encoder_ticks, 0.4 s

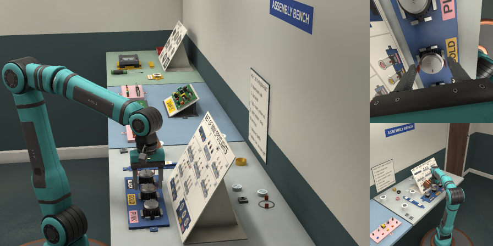R joints 44 -18 122 0 76 -130, 351 -280 59, 0 0 -100, -100 7 0, 70. Base. Camera 118 -1952 858, 20 92 -33, 98 -21 -1
2549,1842,3434,2048,2917,572,70,0,0,2048

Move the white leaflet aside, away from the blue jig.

2559,1834,3369,2068,2981,647,70,0,0,2048
